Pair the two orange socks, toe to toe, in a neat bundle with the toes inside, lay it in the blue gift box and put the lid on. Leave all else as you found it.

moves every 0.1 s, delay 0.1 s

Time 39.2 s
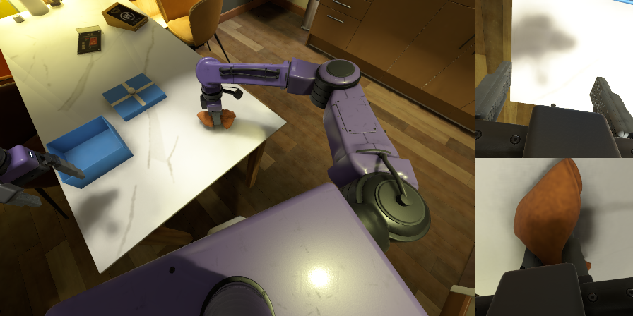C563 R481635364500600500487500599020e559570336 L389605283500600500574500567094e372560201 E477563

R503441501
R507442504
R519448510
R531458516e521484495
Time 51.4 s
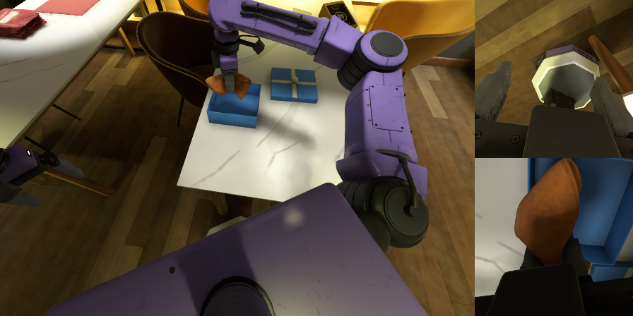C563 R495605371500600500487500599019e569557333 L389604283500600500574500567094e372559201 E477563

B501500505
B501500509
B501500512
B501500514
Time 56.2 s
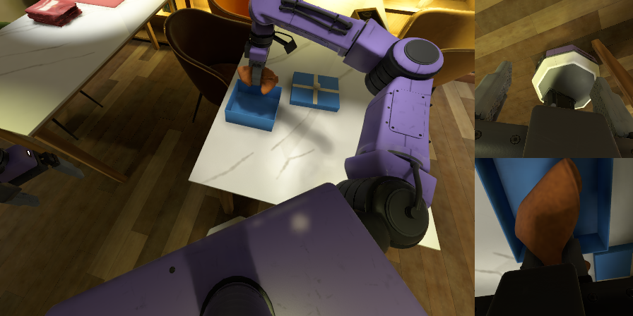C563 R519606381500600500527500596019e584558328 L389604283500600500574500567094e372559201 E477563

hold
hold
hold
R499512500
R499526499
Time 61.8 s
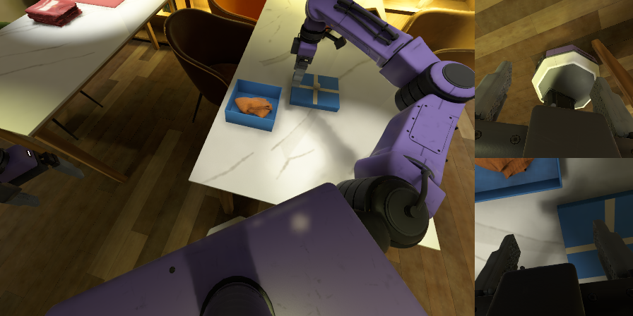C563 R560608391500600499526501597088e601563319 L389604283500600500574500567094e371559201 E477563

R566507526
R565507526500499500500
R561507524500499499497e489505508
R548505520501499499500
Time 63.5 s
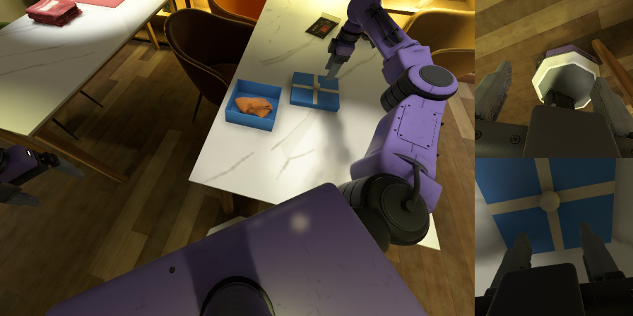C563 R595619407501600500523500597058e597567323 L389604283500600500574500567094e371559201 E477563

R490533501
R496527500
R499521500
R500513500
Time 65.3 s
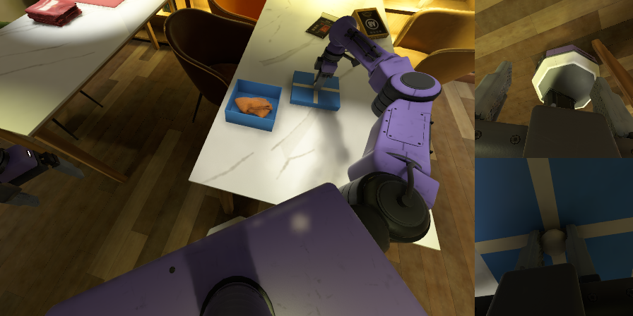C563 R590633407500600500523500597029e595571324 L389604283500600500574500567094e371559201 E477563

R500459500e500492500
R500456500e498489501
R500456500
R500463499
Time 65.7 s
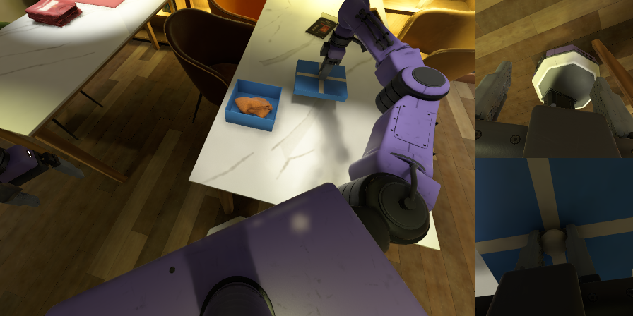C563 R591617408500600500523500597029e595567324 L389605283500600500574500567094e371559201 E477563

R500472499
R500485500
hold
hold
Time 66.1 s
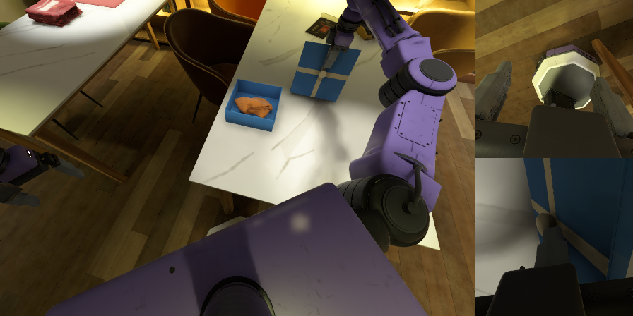C563 R591609408500600500523500597000e594564324 L389605283500600500574500567094e372559201 E477563

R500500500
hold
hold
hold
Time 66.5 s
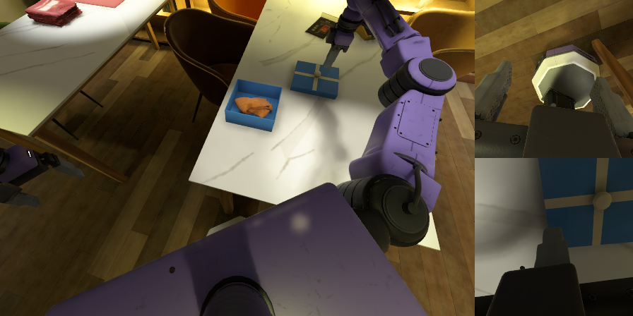C563 R591609408500600500523500597000e594564324 L389605283500600500574500567094e372559201 E477563

R501502504503512502510
R501504508505523503520
R502506511507533504500
R501507512508536505510
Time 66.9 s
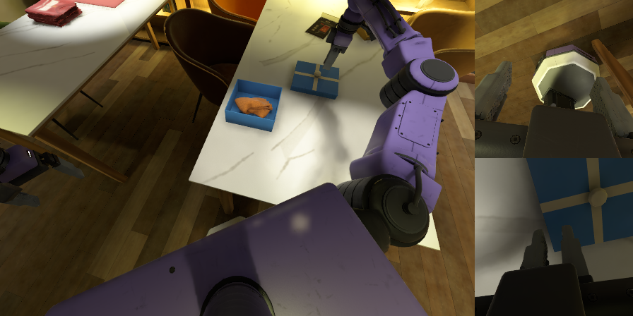C563 R591610409498600504540497592020e595564324 L389605283500600500574500567094e372559201 E477563

R502507512509538505500
R502506512509538505511
R502506512509538505500
R503506512508538505511e507504495
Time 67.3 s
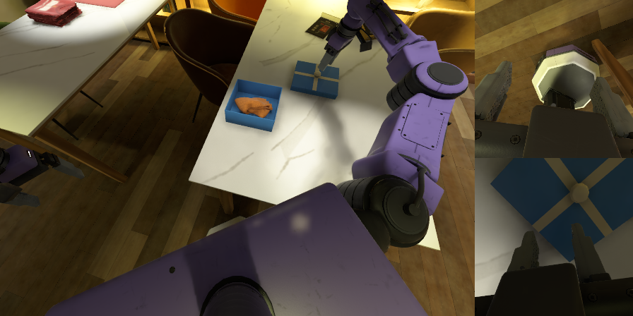C563 R591613414497599516578492562041e598564321 L389605283500600500574500567094e371559201 E477563

R503506512508538505500e506504495
R504506512508538505510e504504498
R504506512509538505500
R504506511509538505508
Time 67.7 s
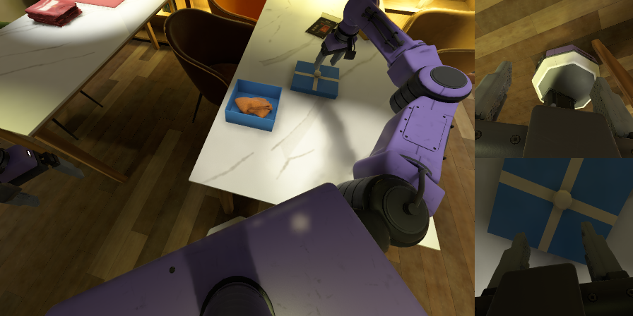C563 R593616419502596528599494511062e601566320 L389605283500600500574500567094e371559201 E477563

R503505510508535504500
R503504509507529504500
R502503506504518502500
R501501502502508501500
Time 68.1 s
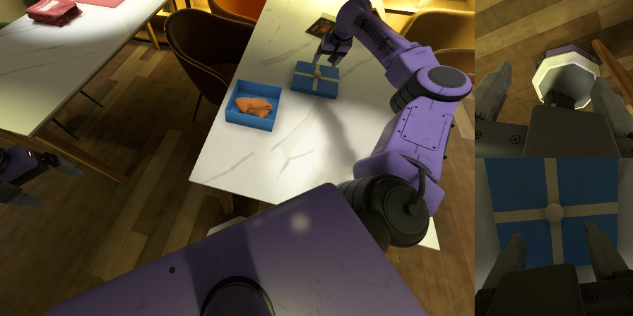C563 R594617422510593534596500473070e600565320 L389605283500600500574500567094e372559201 E477563

hold
hold
R500500500
R500502501500500500493
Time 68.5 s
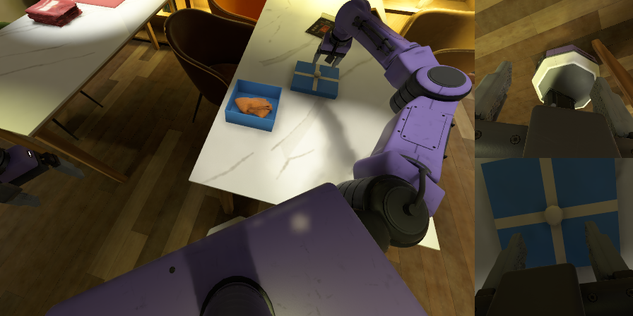C563 R594617422511593535596500471070e600565320 L389605283500600500574500567094e371559201 E477563

R501509504
R502517508500501500493
R504525511
R504529513
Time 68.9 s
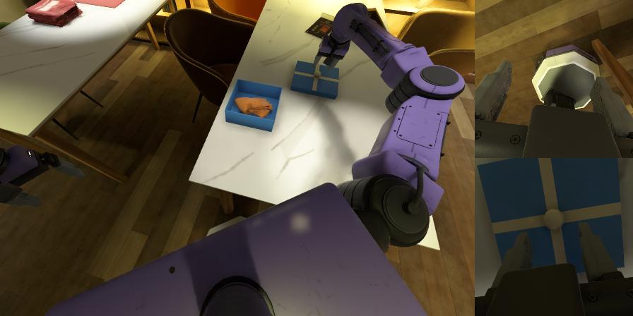C563 R595621424511593534596500471056e599566321 L389605283500600500574500567094e371559201 E477563

R504528512
R503524509
R502519507
R502515505
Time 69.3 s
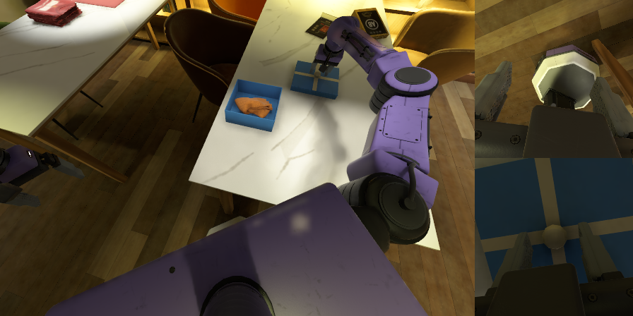C563 R596631428511593534596500471056e593569325 L389605283500600500574500567094e372559201 E477563

R501509504
hold
hold
hold
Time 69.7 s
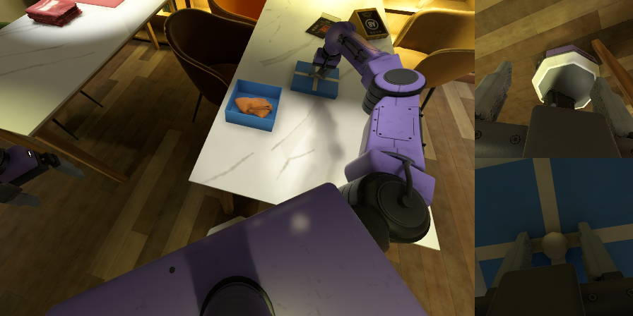C563 R596634429511593534596500471056e590572327 L389605283500600500574500567094e372559201 E477563

R500500499500501500460
R500500500500501500460
R500500500500500500460
R500500500500500500490
R500498500500500500490
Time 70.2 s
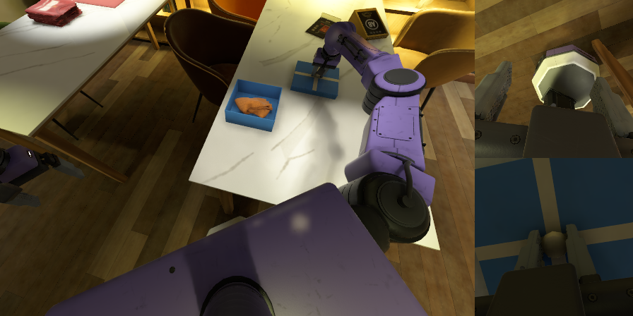C563 R596635429511593534595500470029e590571327 L389605283500600500574500567094e372559201 E477563

R500489500500500500490
R499477500e505496497
R497465498e507489495
R493459495e509486494
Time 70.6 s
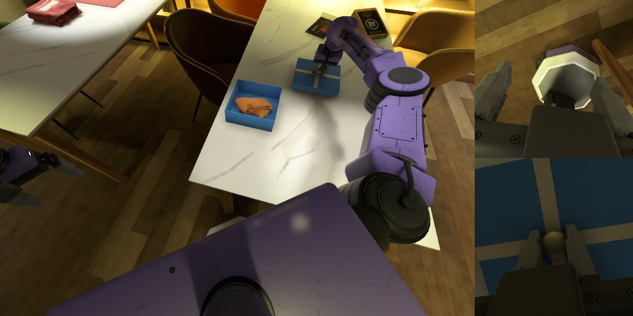C563 R596629429511593534595500470029e590570327 L389605283500600500574500567094e371559201 E477563

R486455491e511482493
R481456488
R480463488
R484473490
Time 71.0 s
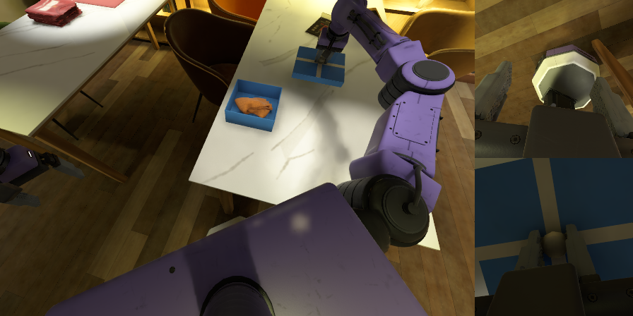C563 R590612426511593535595500470029e596563323 L389605283500600500574500567094e372559201 E477563

R491485494
hold
hold
hold
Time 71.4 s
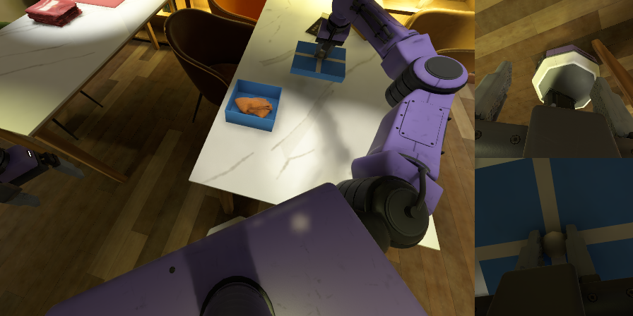C563 R588608424511593534595500470029e596562323 L389605283500600500574500567094e372559201 E477563

R490500494
R478500487
R464500478
R455499472
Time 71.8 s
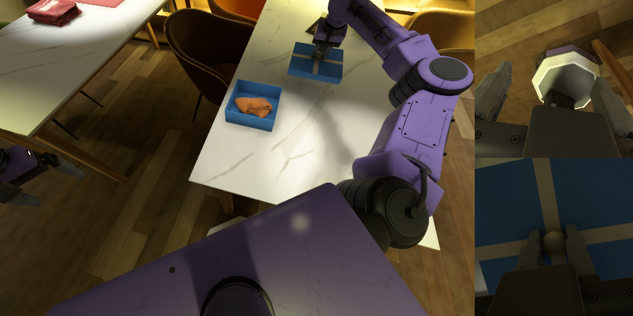C563 R581608420511593535595500470029e599561321 L389605283500600500574500567094e371559201 E477563

R450500469500499501500e510500492
R448500468e505502497
R448500468
R448500468499499500500
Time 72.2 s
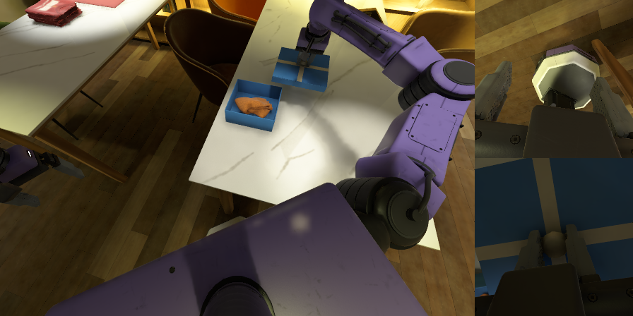C563 R565608410510593535596500471029e602561319 L389605283500600500574500567094e371559201 E477563

R447500468
R447500468
R447500468
R448500468e484493510
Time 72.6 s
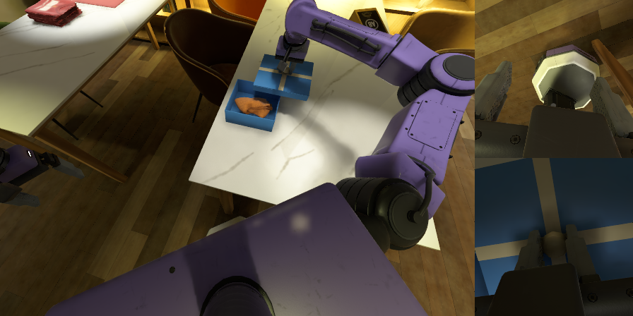C563 R546608399511593535596500471029e600559320 L389605283500600500574500567094e372559201 E477563

R448500468e482493511
R449501468e481494511
R455505472500499500500
R463510477
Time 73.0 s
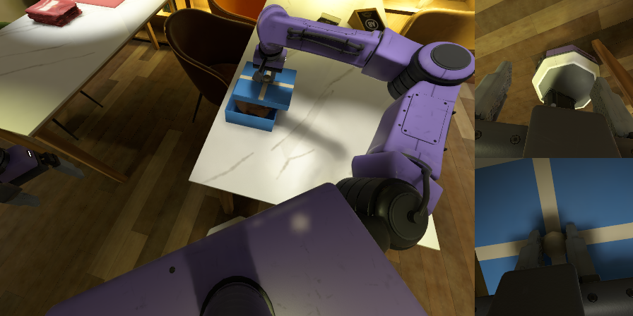C563 R525609386511593535596500471029e592556324 L389605283500600500574500567094e372559201 E477563

R478515487
R490518494
R498513499
R500506500
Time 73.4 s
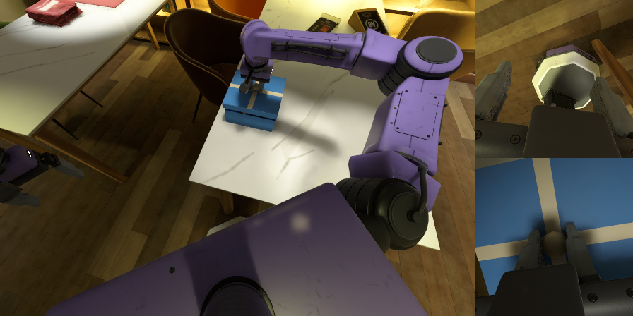C563 R519614383511593535596500472029e589556326 L389605283500600500574500567094e372559201 E477563

hold
hold
R500500499
R501502499499499500500
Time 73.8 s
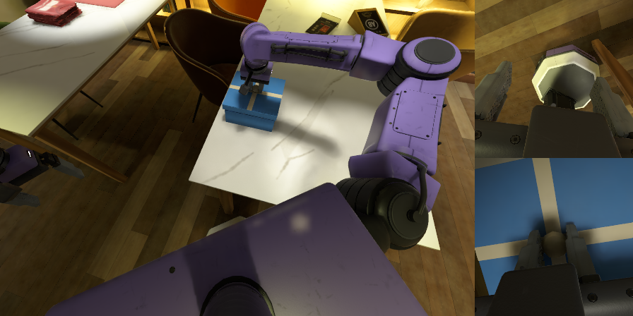C563 R519615383510593535596500472029e589556326 L389605283500600500574500567094e372559201 E477563

R501504499
R501505499
R501506500
R501506500
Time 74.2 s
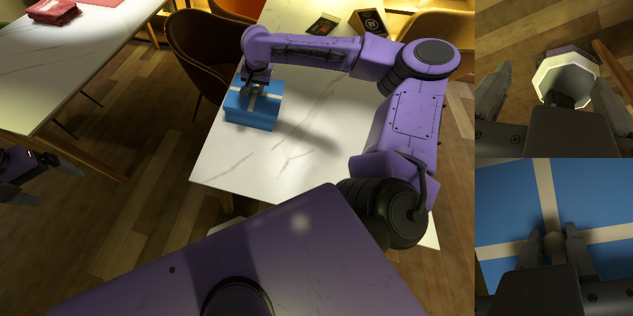C563 R520617383510593534596500473029e589557326 L389605283500600500574500567094e372559201 E477563

R500507500
R500506500
R500506500
R500506500
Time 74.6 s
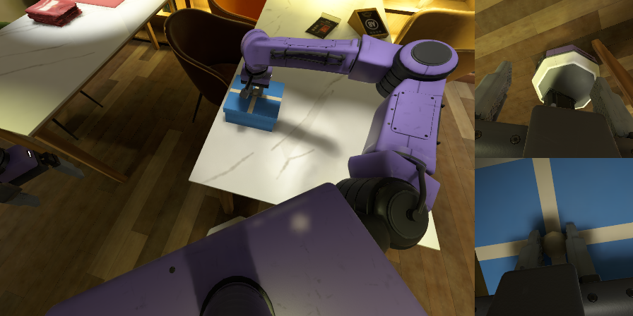C563 R520619383510593534596500473029e589557326 L389605283500600500574500567094e372559201 E477563

R500507499
R500507499
R500506500
R500506500
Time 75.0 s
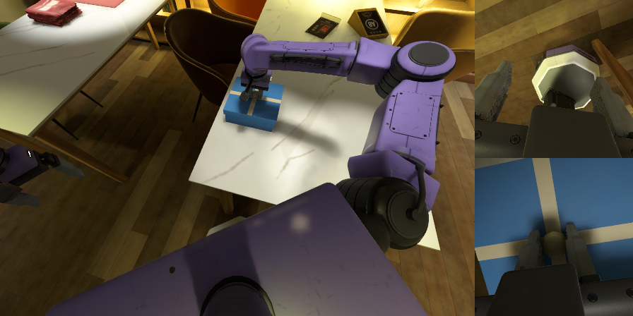C563 R520622382510593534596500473029e589558327 L389605283500600500574500567094e372559201 E477563

R500506500
hold
R500500500
hold
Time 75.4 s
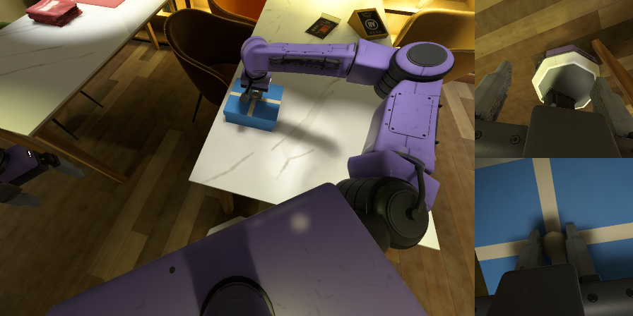C563 R520623383510593535596500473029e588558327 L389605283500600500574500567094e372559202 E477563

hold
hold
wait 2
R500500500500500500515
hold
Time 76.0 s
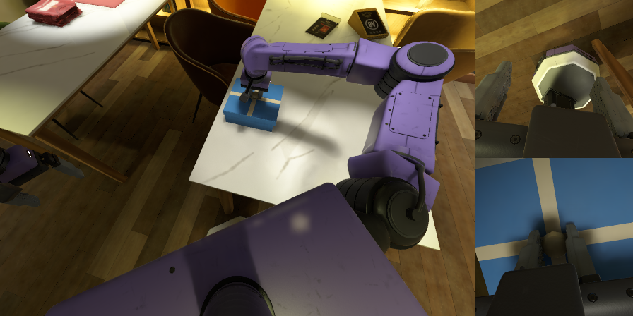C563 R520622383510593535596500473043e588558327 L389605283500600500574500567094e372559201 E477563

hold
hold
R500497499500500501515
R499489496
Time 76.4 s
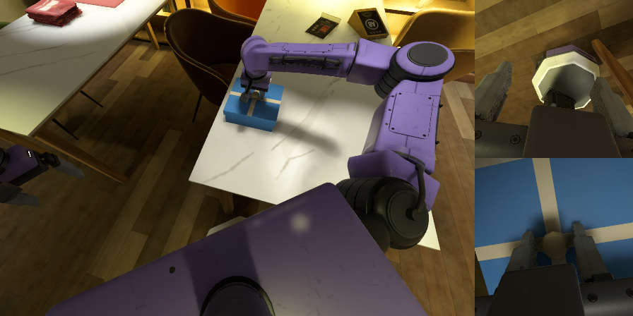C563 R520622383510593535596500473059e589558327 L389605283500600500574500567094e372559201 E477563

R499479491500500500520
R501468485
R506462480500500500508
R517462474e523493484
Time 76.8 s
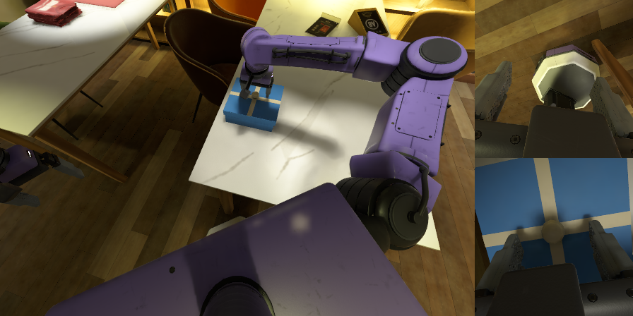C563 R520614379509593535596500473087e590555325 L389605283500600500574500567094e372559201 E477563

R528467470499500500505
R536473468
R537476469
R530481474
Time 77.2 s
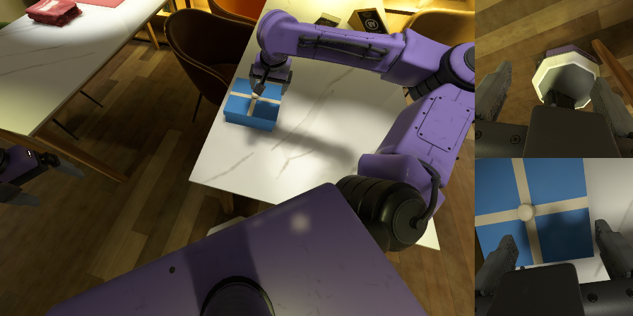C563 R531601367509593535596501473092e603555315 L389605283500600500574500567094e371559201 E477563

R522486482
R512493490
hold
hold
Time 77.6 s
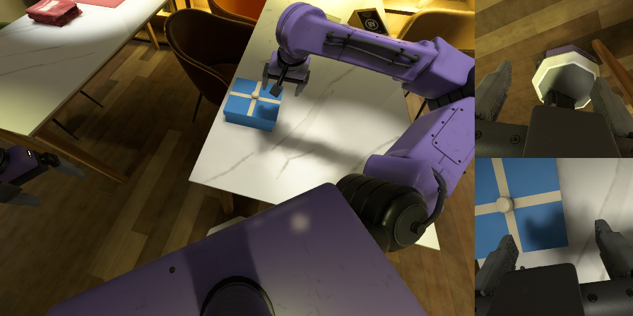C563 R537598362509593535596501473092e609556310 L389605283500600500574500567094e371559201 E477563

hold
hold
hold
hold
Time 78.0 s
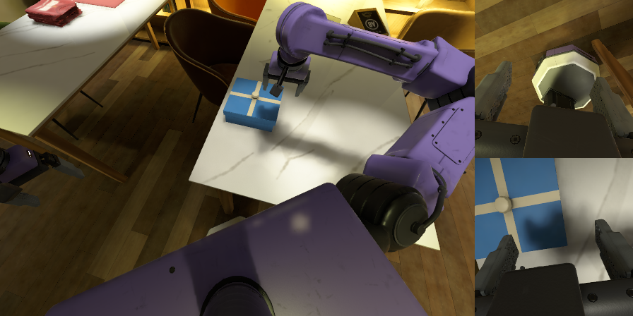C563 R537598362509593534596500473092e609556311 L389605283500600500574500567094e372559201 E477563

hold
hold
hold
hold
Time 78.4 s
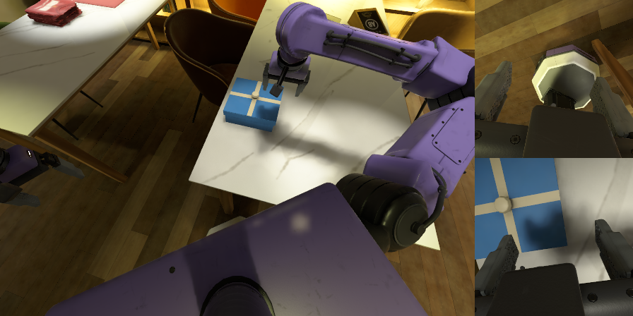C563 R537598362509593534596500473092e609556311 L389605283500600500574500567094e372559201 E477563

hold
hold
hold
hold
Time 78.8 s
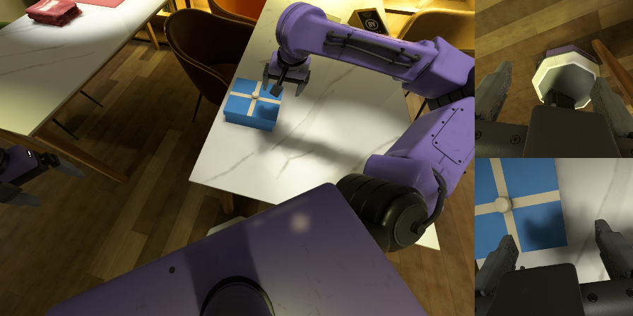C563 R537598362509593534596500473092e609556311 L389605283500600500574500567094e372559201 E477563

done
